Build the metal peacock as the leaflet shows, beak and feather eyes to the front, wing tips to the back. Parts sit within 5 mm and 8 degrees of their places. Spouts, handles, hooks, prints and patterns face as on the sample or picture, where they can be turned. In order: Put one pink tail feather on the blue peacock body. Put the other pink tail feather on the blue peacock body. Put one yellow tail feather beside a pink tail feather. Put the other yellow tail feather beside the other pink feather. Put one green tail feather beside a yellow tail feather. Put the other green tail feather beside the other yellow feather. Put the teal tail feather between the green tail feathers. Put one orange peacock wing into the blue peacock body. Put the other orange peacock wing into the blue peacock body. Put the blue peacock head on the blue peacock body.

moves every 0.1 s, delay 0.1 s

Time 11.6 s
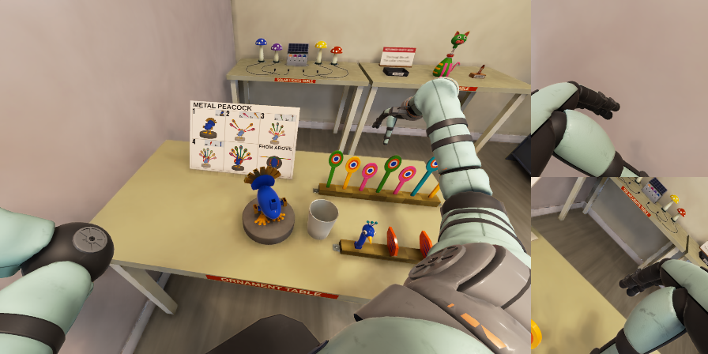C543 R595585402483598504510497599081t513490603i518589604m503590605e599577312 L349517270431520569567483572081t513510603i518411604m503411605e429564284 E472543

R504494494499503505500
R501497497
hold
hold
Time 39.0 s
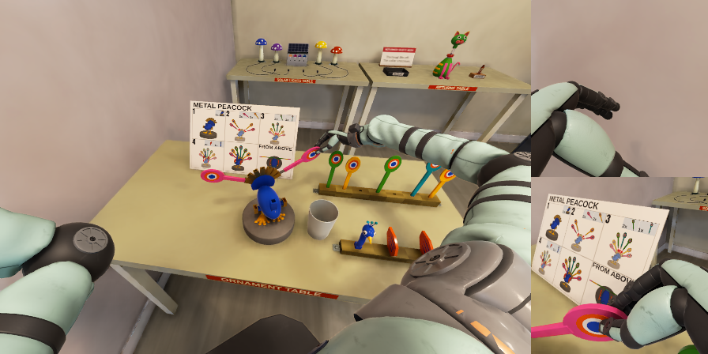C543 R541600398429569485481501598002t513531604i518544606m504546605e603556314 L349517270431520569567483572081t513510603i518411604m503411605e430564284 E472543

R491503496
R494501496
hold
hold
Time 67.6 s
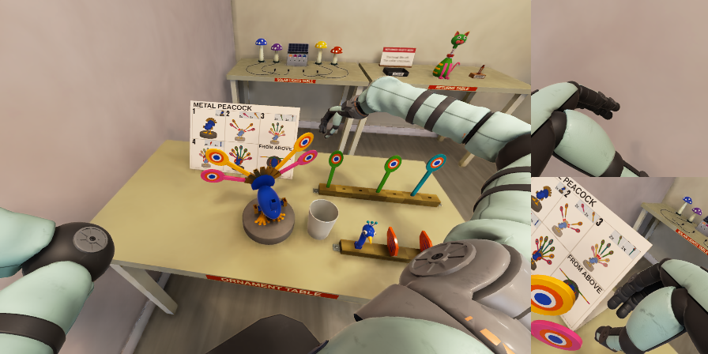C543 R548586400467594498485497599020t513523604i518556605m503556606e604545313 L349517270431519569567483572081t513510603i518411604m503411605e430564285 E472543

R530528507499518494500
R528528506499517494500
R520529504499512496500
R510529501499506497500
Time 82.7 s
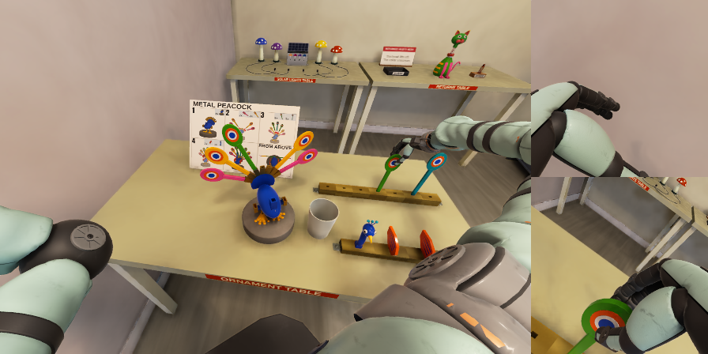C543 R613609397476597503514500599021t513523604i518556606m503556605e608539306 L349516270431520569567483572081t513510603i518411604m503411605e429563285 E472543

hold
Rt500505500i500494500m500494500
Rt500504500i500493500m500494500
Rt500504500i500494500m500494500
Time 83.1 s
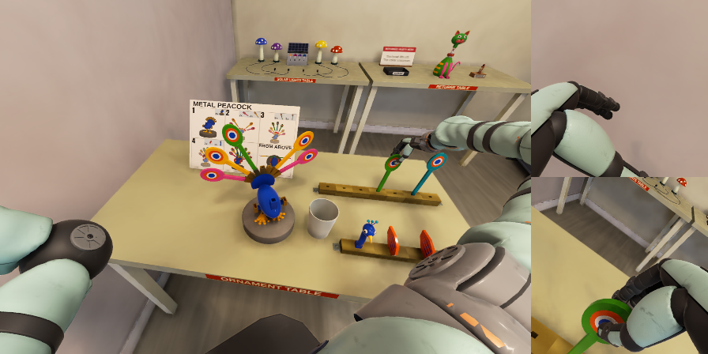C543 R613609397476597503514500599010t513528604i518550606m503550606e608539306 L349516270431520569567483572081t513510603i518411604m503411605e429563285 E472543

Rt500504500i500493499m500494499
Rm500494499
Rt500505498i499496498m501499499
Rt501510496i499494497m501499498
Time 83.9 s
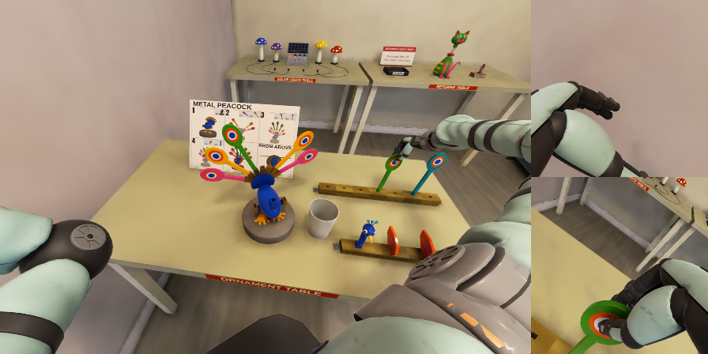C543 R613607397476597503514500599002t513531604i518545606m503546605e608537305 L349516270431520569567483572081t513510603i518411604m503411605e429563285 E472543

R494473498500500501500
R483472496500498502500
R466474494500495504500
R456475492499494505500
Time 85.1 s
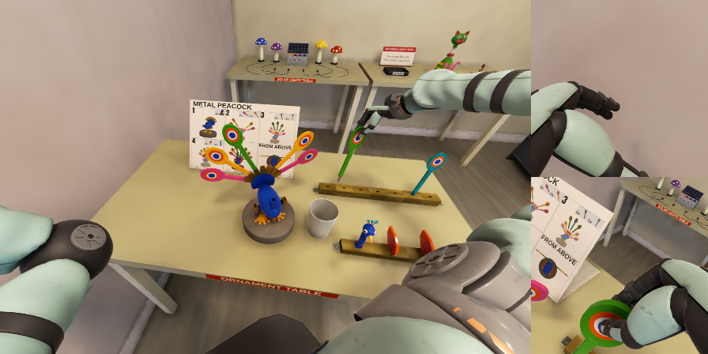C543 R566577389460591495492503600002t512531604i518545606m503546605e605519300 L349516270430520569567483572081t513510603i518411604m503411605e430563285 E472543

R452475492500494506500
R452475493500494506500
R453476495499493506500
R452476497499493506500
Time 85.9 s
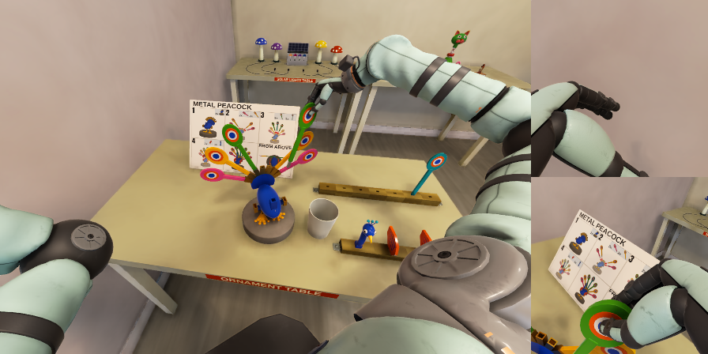C543 R525558388447583484472501596002t512531604i518545606m503546605e601539315 L349516270430520569567483572081t513510603i518411604m503411605e430563285 E472543

R482506504
R492509499
hold
hold
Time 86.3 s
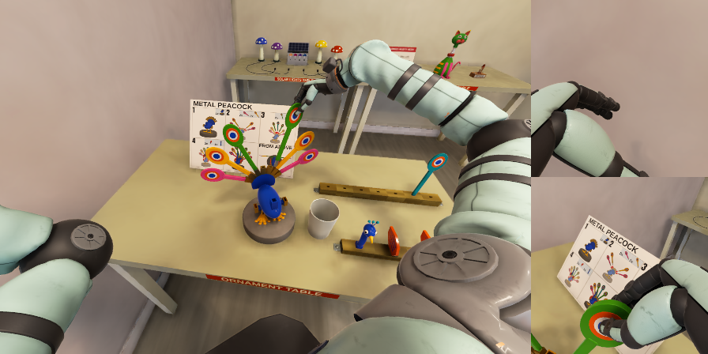C543 R518561390446582482470501595002t512531604i518545606m503546605e596545322 L349516270431520569567483572081t513510603i518411604m503411605e430563284 E472543

hold
hold
R498500499501502502500
R498500499502504504500
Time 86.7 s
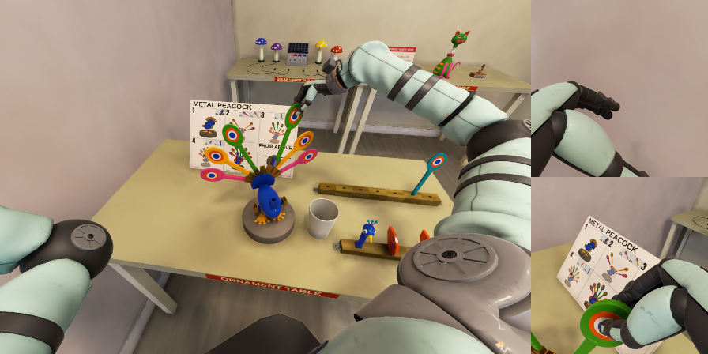C543 R518561391445582483470500596002t512531604i518545606m503546605e596545322 L349516270431520569567483572081t513510603i518411604m503411605e430563285 E472543

R499501497502504503500
R499501497501503502500
R499500497501502502500
R499499498
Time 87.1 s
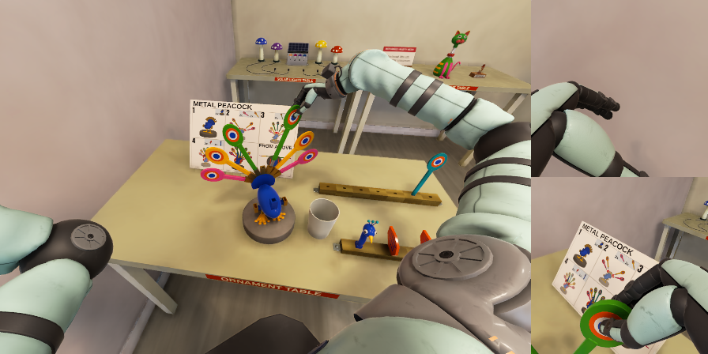C543 R517562390441580488475497597002t512531604i518545606m503546605e598545320 L349516270430520569567483572081t513510603i518411604m503411605e430563285 E472543

hold
R499499499
hold
Rt502512496i499491496m500497499
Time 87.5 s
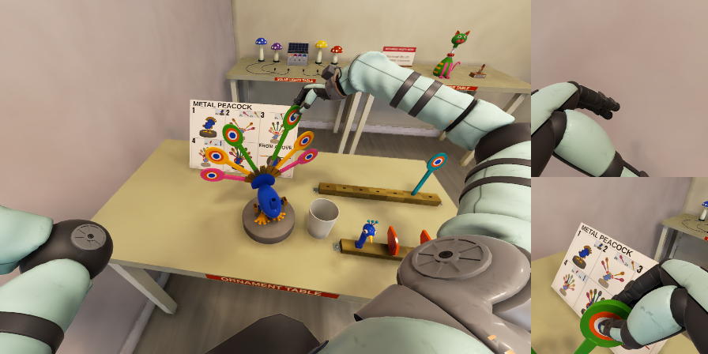C543 R517562391440579488476496597002t512531604i518545606m503546605e598545320 L349516270431520569567483572081t513510603i518411604m503411605e430563285 E472543

hold
hold
R500498497
hold
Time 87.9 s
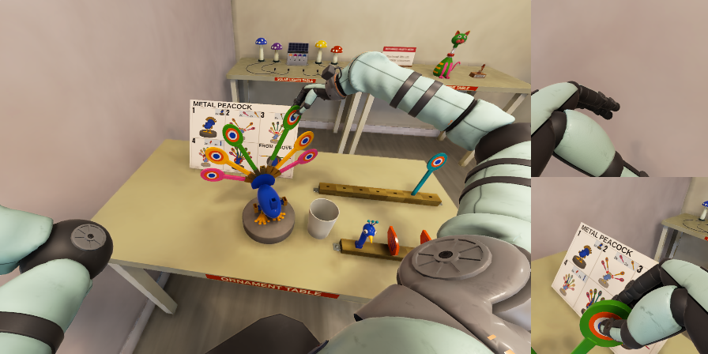C543 R517562390440579488476496597002t513531604i517545605m503546605e598545320 L349516270431520569567483572081t513510603i518411604m503411605e430563285 E472543

hold
hold
R499498498500500498500
R498497499500500497500
hold
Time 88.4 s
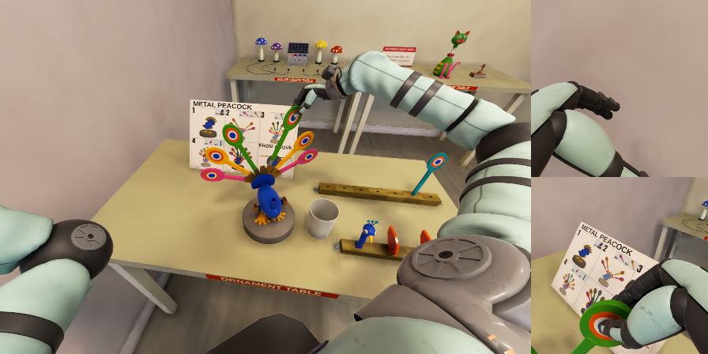C543 R517562390442580488476497597002t513531604i517545605m503546605e598545320 L349516270431520569567483572081t513510603i518411604m503411605e430563285 E472543

R499498498501500499500
hold
hold
R500499499
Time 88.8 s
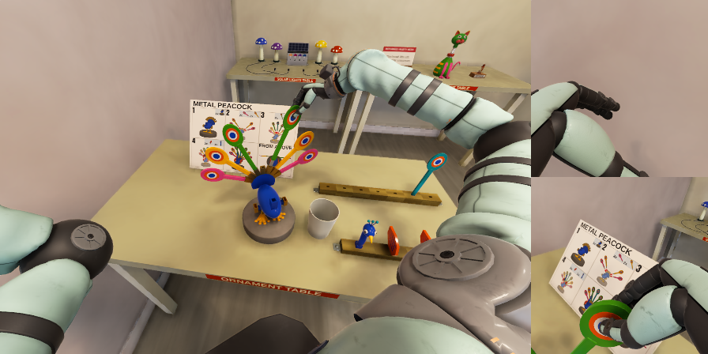C543 R517562390443581489476497597002t513531604i517545605m503546605e598545320 L349516270430520569567483572081t513510603i518411604m503411605e430563285 E472543

R500501500
R498503499
R497503498
R498501498
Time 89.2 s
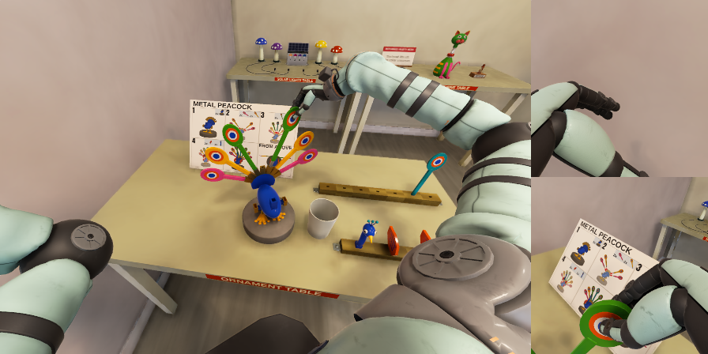C543 R517564391443581489476497597002t513531604i517545605m503546605e597545320 L349516270431520569567483572081t513510603i518411604m503411605e430563285 E472543

hold
hold
R498503497
R496508496
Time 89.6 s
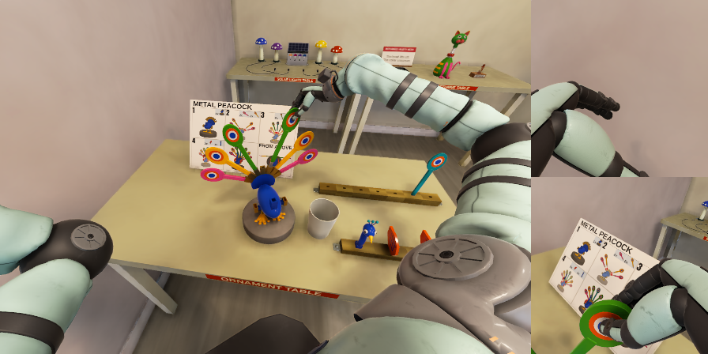C543 R517564391443581489476497597002t513531604i517545605m503546605e598546320 L349516270431520569567483572081t513510603i518411604m503411605e430563285 E472543

R495509496
R496508497
hold
R499500498
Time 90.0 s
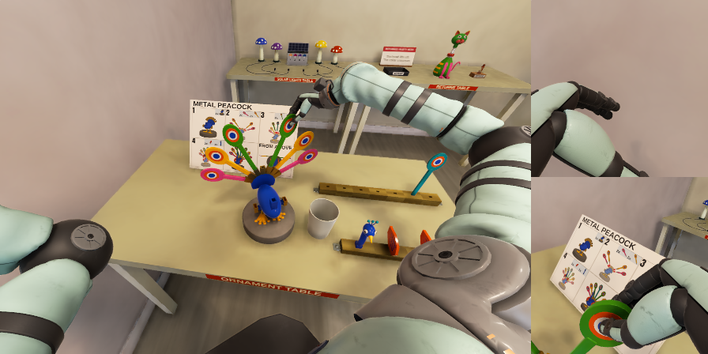C543 R515569390443581489476497597002t513531604i517545605m503546605e598547321 L349516270431520569567483572081t513510603i518411604m503411605e430563285 E472543

hold
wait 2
Re500489499
Re500479498
Re499480499
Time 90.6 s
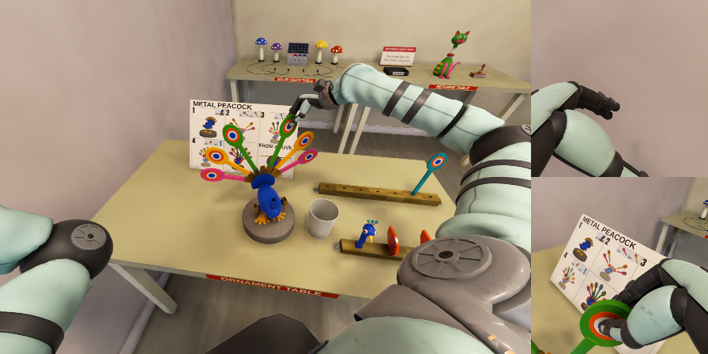C543 R515569390443581489476497597002t513531604i517545605m503546605e598545320 L349516270431520569567483572081t513510603i518411604m503411605e430563285 E472543

Re499481498
Re498482499
Re498486499
Re497488500
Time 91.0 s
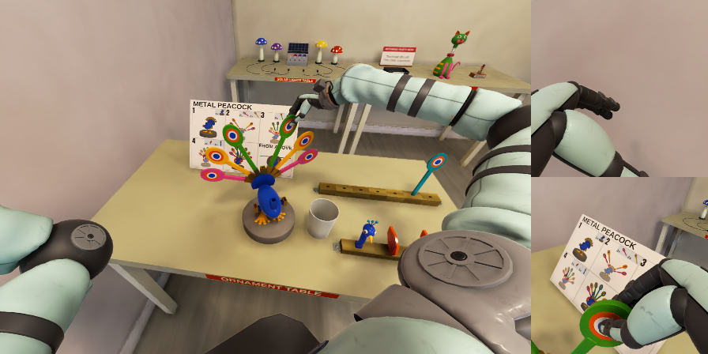C543 R515569390443581489476497597002t513531604i517545605m503546605e597535319 L349516270431520569567483572081t513510603i518411604m503411605e430563285 E472543

hold
Ri500492497
hold
hold
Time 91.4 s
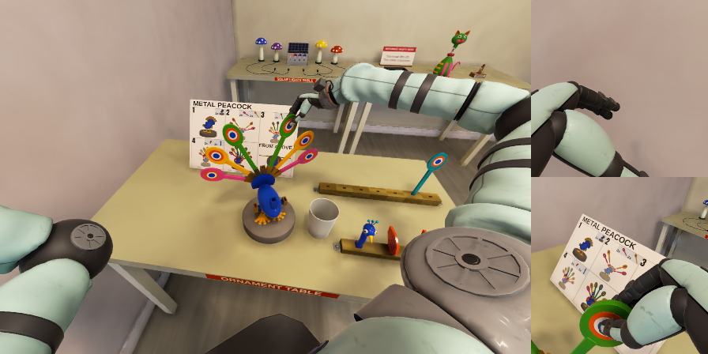C543 R515568390443581489476497597002t513531604i518545605m503546605e597533319 L349516270431520569567483572081t513510603i518411604m503411605e430563285 E472543

Rt501509497i499494498m500497499
Rt500503499i499498499m500499499
Rt500499500i500501500m500501500
Rt500499500
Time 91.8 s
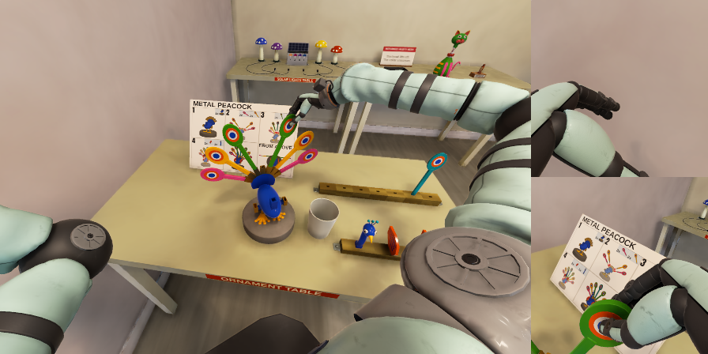C543 R515568390443581489476497597004t513530604i518546606m503547605e597533319 L349516270431520569567483572081t513510603i518411604m503411605e430563285 E472543

Rt500498500i500502500m500502500
Rt500498500i500502500m500503500
Rt500494500i500507500m500507500
Rt500495500i500507500
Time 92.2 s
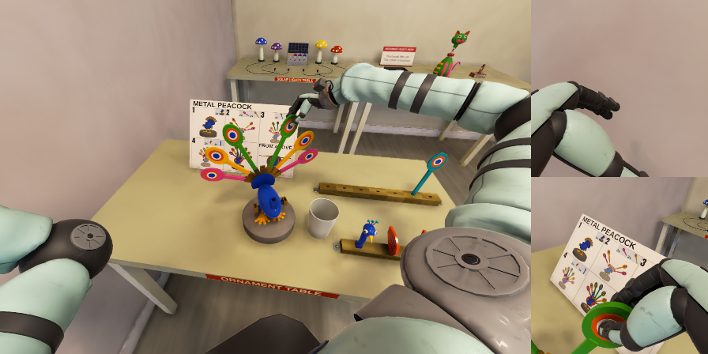C543 R515568390443581489476497597008t512528604i518548606m503549605e597533319 L349516270431520569567483572081t513510603i518411604m503411605e430563285 E472543

Rt500498500
hold
R500497498t500499501i500502500m500502500
R503490499t500498501
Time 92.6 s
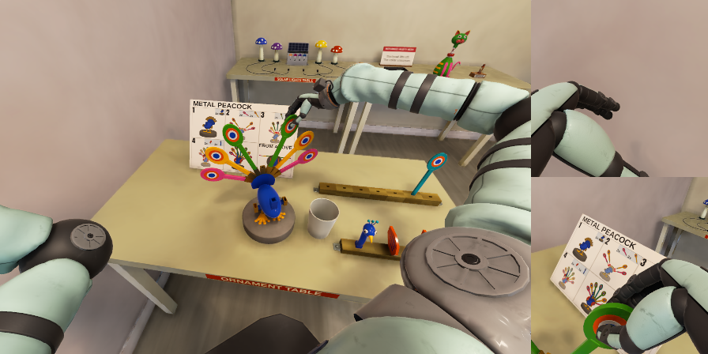C543 R515568390443581489476497597017t512525604i518554606m503554606e597533319 L349516270431520569567483572081t513510603i518411604m503411605e430563285 E472543

R507482500t500498500i500502500
R516480501500501498500
R527483500500502495500
R537493499500503492500
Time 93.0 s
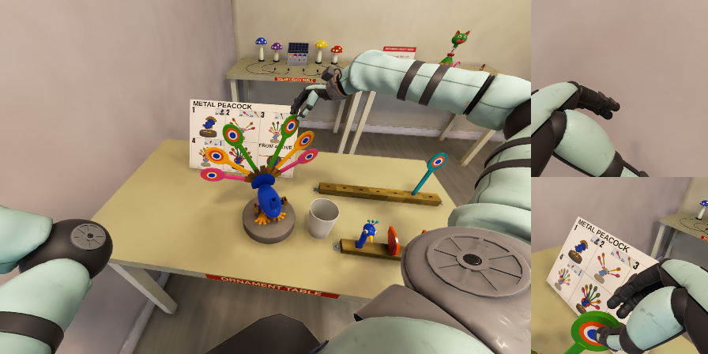C543 R521562391445583489477497597021t512523605i518556606m503556606e598531317 L349516270431520569567483572081t513510603i518411604m503411605e430563285 E472543

R545504498500504490500
R548510498500504489500
R548512499500504489500
R548512499500504489500
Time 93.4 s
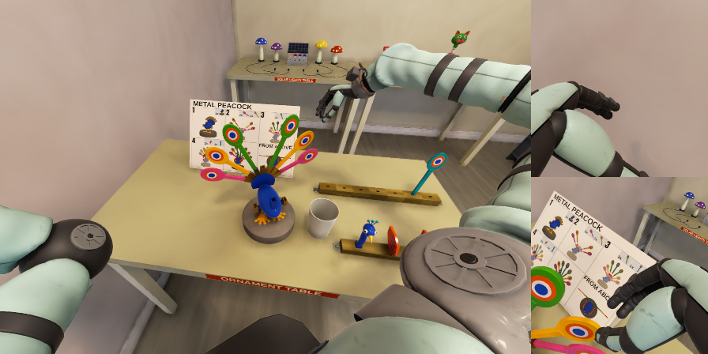C543 R540565391457590492482500598021t512522604i518556606m503556606e603527310 L349516270431519569567483572081t513510603i518411604m503411605e430563285 E472543

R548512499500504488500
R548511498501504488500
R548511498501504489500
R548511498500505489500
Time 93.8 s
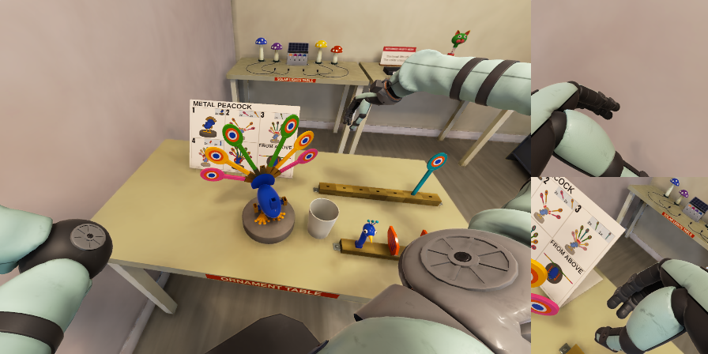C543 R565572391473596495489502599021t512522604i518556606m503556606e607524302 L349516270431520569567483572081t513510603i518411604m503411605e430563285 E472543

R548512498500505488500
R548512499500504488500
R548511499500504488500
R548512499500504489500
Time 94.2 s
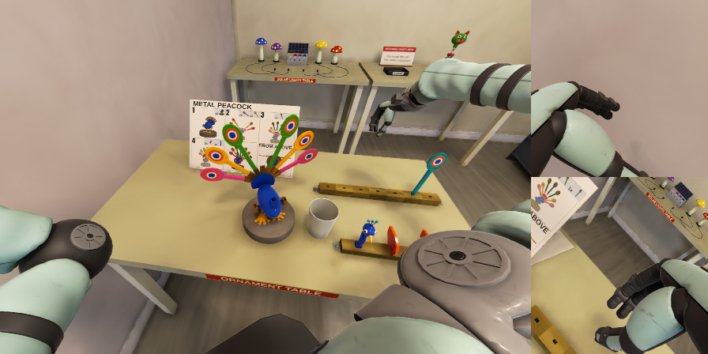C543 R585577392488599496496503600021t512522604i518556606m503556606e607522299 L349516270431520569567483572081t513510603i518411604m503411605e430563285 E472543

R547511499501504489500
R548512498501504488500
R548512498500505488500
R548511499500505488500
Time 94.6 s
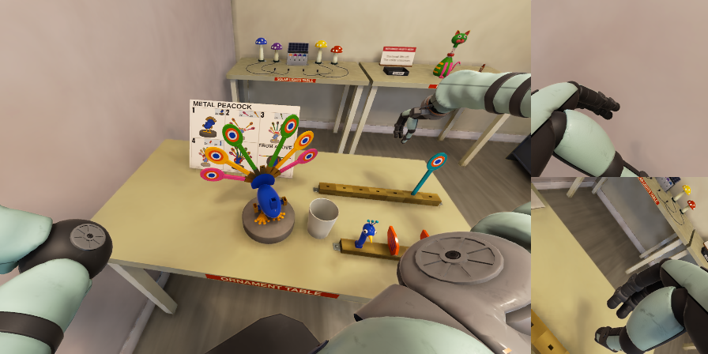C543 R609584392506600496503503600021t512522604i518556606m503556606e608522298 L349516270431520569567483572081t513510603i518411604m503411605e429563285 E472543

R548512499501504488500
R548512499501504489500
R548512499500504489500
R547512499500504488500
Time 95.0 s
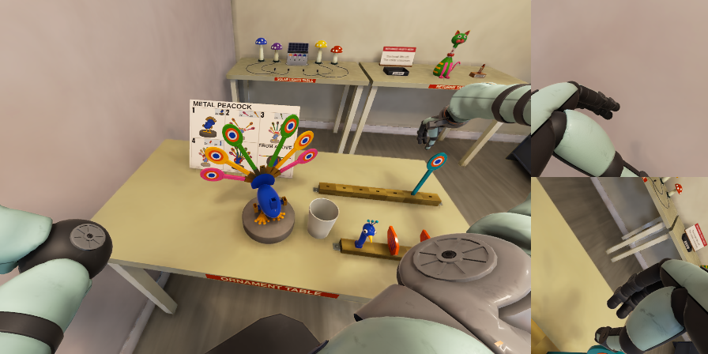C543 R631590392522597496510502599021t512522604i518556606m503556606e608526301 L349516270431520569567483572081t513510603i518411604m503411605e429563285 E472543

R544514499501504489500
R530519499501503492500
R514524499
R504522499
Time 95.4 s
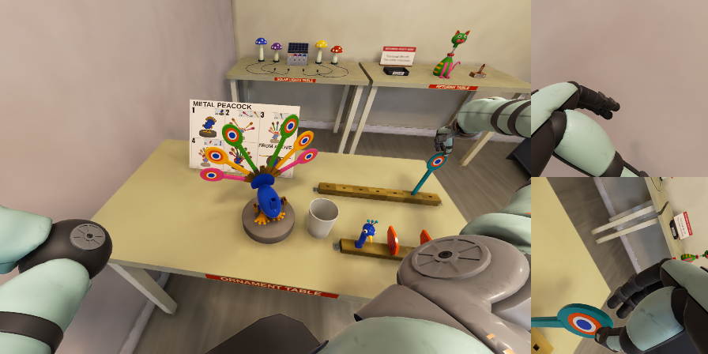C543 R645599392533594495514500599021t512522604i518556606m503556606e607532305 L348516270431520569567483572081t513510603i518411604m503411605e429563285 E472543

R500518498
R499509498
hold
hold
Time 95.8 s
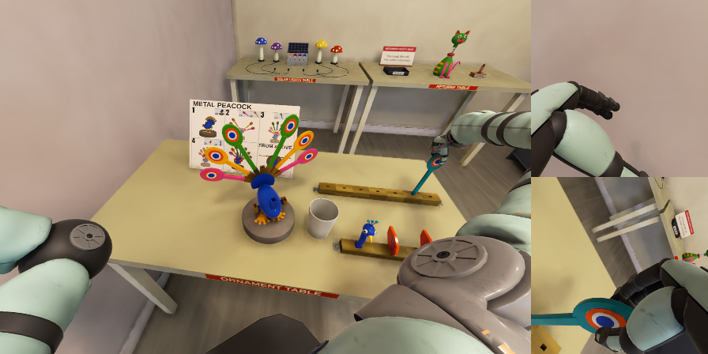C543 R646604392533594495514500599021t512522604i518556606m503556606e607534306 L348516270431520569567483572081t513510603i518411604m503411605e429563285 E472543

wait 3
R498498499
hold
R499497499
hold
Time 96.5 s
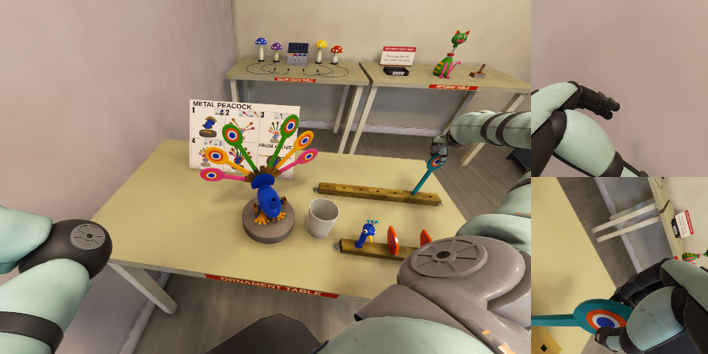C543 R645604392533594495514500599021t512522604i518556606m503556606e607534307 L348516270431520569567483572081t513510603i518411604m503411605e429563285 E472543

hold
Rt500503500i500496500m501496500
Rt500506500i500493500m501494500
Rm500494500
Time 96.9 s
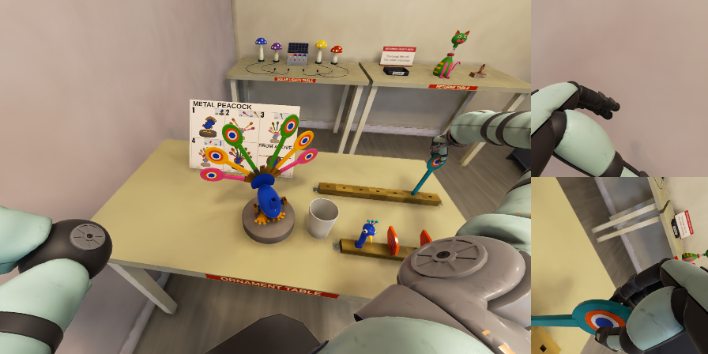C543 R645604392533594495514500599018t512524605i518554606m503554606e607534307 L348516270431520569567483572081t513510603i518411604m503411605e429563285 E472543

Rt500505500i500493500m500494500
Rt500505500i500493500m500494500
Rt500505500i500493500m500494500
Rt500505500i500494499m500494499
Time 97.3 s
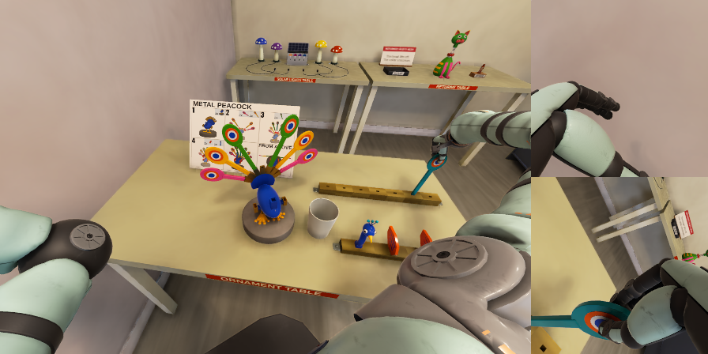C543 R645604392533594495514500599004t512530605i518546607m504546606e607534307 L348516270431520569567483572081t513510603i518411604m503411605e429563285 E472543

Rt501505499i499495498m500499499
Rt501510496i499493497m500498498
Rt502515493i499492496m500497497
R499497498t502515494i499493497
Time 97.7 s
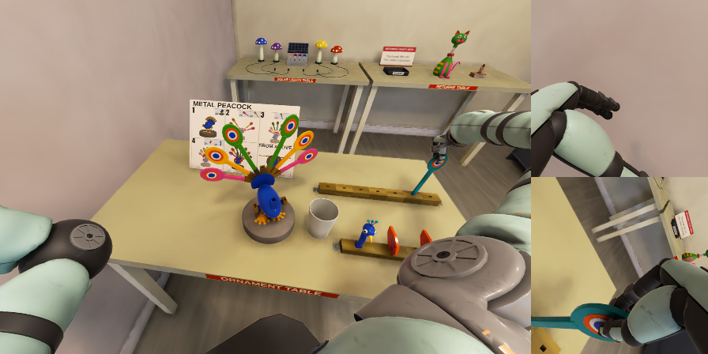C543 R645604392533594495514500599002t512529605i518543606m503545605e607534307 L349516270431520569567483572081t513510603i518411604m503411605e429563285 E472543

R499490498i499494497m500498499
R499482498t502514495i499494497
R495476497500500499500i500494497
R488473497
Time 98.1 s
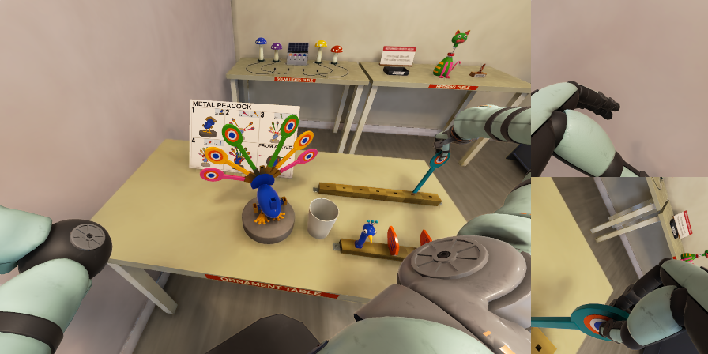C543 R645600392533594495514500599002t512529604i517543605m503545605e607533305 L348516270431520569567483572081t513510603i518411604m503411605e429563285 E472543

R473476496500498500500
R459480494500496500500
R452482493500496500500
R449482492500496501500
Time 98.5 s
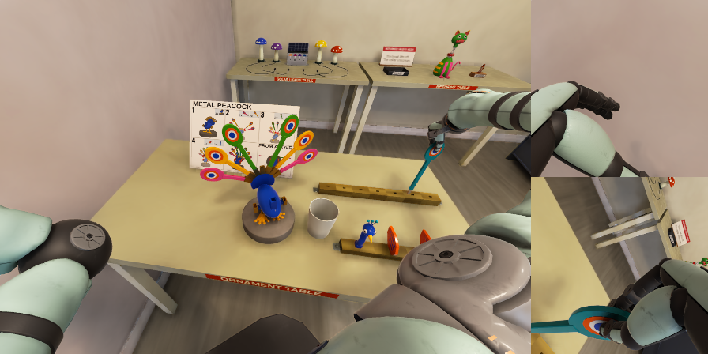C543 R629590391535594497510500600002t511529604i518542605m503545605e608523299 L348516270430520569567483572081t513510603i518411604m503411605e429563285 E472543

R449482492500496501500
R449482492499496501500e502496493
R450482492499496501500
R449482493500496500500
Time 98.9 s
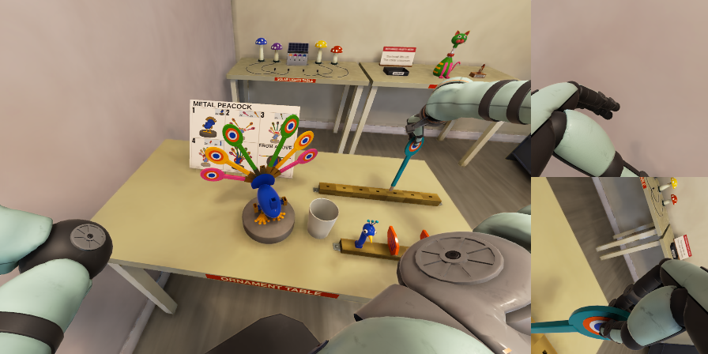C543 R608582388534594499504500600002t511529604i518542605m503545605e608520296 L349516270430520569567483572081t513510603i518411604m503411605e430563285 E472543

R449483492500496500500
R449482492499495501500
R450482492499495501500
R450482492500496500500
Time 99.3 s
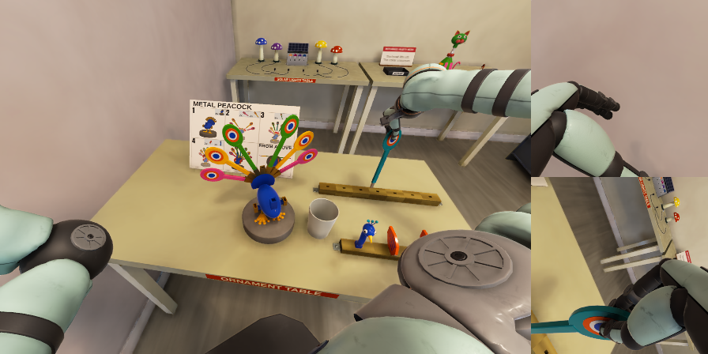C543 R586575385534594501497500600002t511529604i518542605m503545605e608521297 L349516270430520569567483572081t513510603i518411604m503411605e430563285 E472543

R450483492500496500500
R450482493500496501500t504515495i499495498
R450482493499496501500
R450482493499496500500
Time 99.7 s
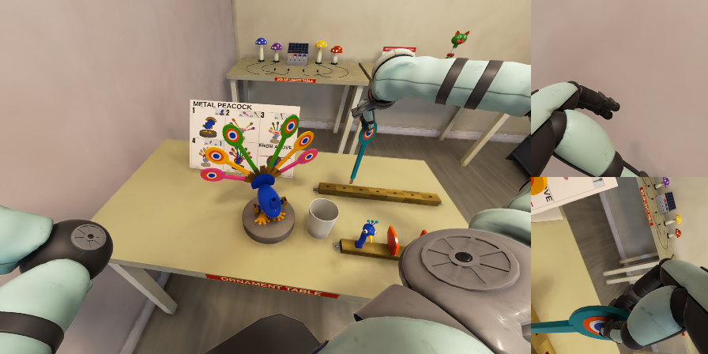C543 R564568383534594503491500600002t512529604i518542605m503545605e605525306 L349516270430520569567483572081t513510603i518411604m503411605e430563285 E472543

R450482493500496500500
R450483493500496500500
R449482493500496500500
R449482493500496500500e470505531
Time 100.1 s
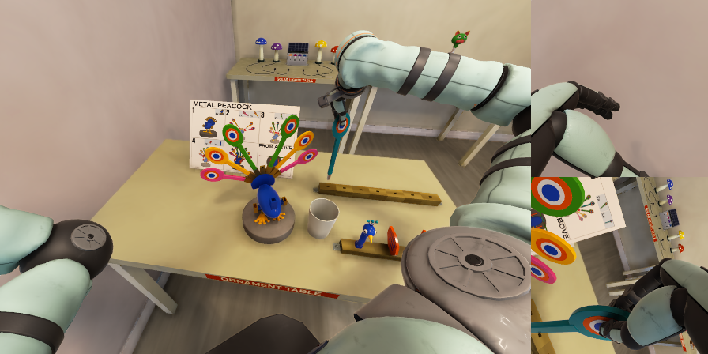C543 R545562381534594504486501599002t512529604i517542605m503545605e599529316 L349516270430520569567483572081t513510603i518411604m503411605e430563285 E472543

R450482494500496500500e467499528
R450482495500495500500
R450483495500495500500
R450483496500496501500
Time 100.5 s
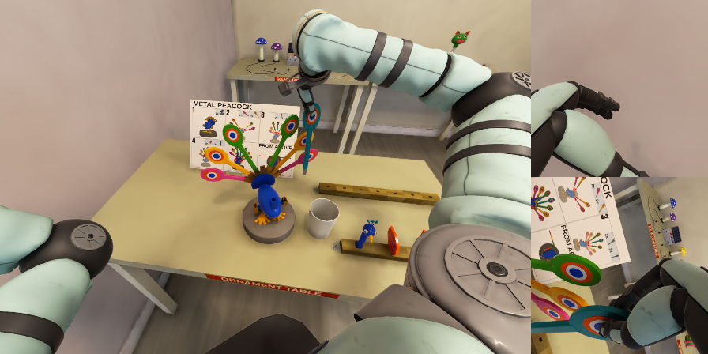C543 R523555379533594506480501598002t512529604i517542605m503545605e584529329 L349516270430520569567483572081t513510603i518411604m503411605e430563285 E472543

R450482499500496501500
R451483501501496500500
R456489506501496500500
R464496510501496501500
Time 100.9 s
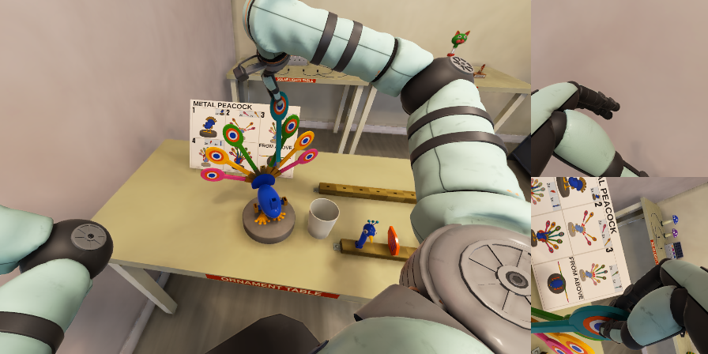C543 R501548380533594508474501597002t512529604i517542605m503545605e566526337 L349516270430520569567483572081t513510603i518411604m503411605e430563285 E472543

R479505507
R494511503
R502508500
hold
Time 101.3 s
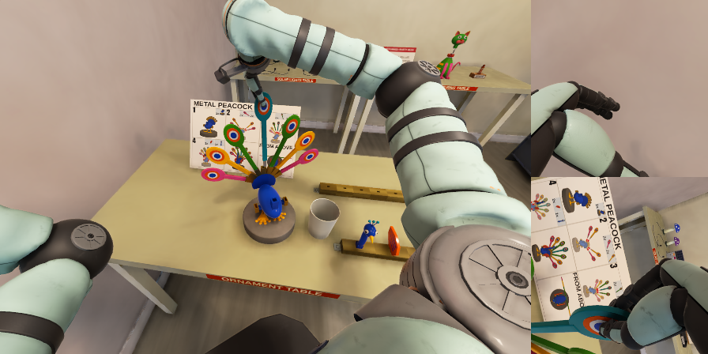C543 R494551383532594509471500596002t512529604i518542605m503545605e557529339 L349516270431520569567483572081t513510603i518411604m503411605e431563285 E472543

hold
hold
R498499499501502500500
R498499499502504500500
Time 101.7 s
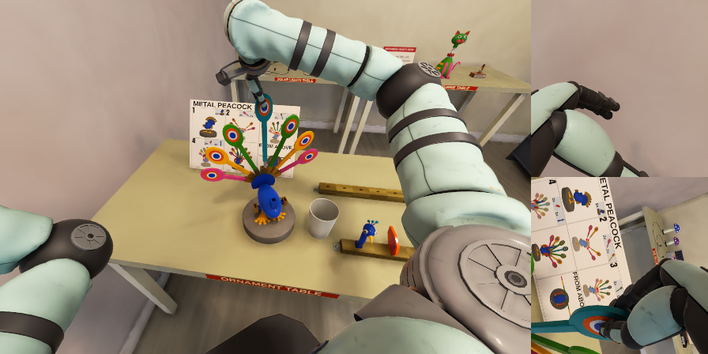C543 R494551383532594510472500596002t512529604i518542605m503545605e557529340 L349516270430519569567483572081t513510603i518411604m503411605e430563285 E472543

R498499500503506501500
R499500500503507501500
R500501499502506501500
R500501498502504500500
